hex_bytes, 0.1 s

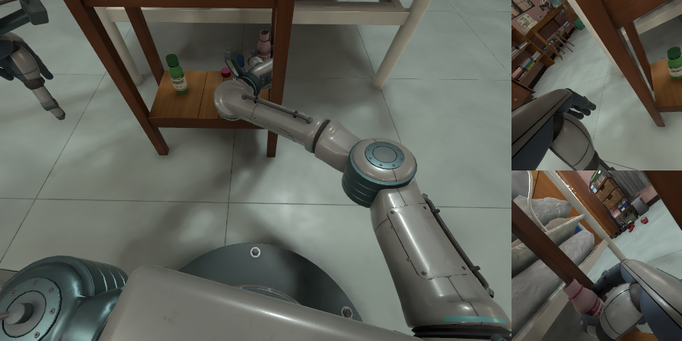R 27 385 618, -12 14 98, 99 -3 12, 31, tips 17 22 122, 24 69 122, 10 68 127, -8 28 65, -17 31 57. L -365 281 332, 0 100 0, 58 0 -82, 93, tips 15 10 122, 21 -103 119, 4 -105 123, -13 -106 119, -28 -102 98. Camera 663, 0 86 52, 100 0 0

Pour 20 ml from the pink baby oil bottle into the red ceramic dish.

7A5800814800800800D31800800800800800800800800800800800800800800800800800800800800800000800800800800800800800800800800800800800800800
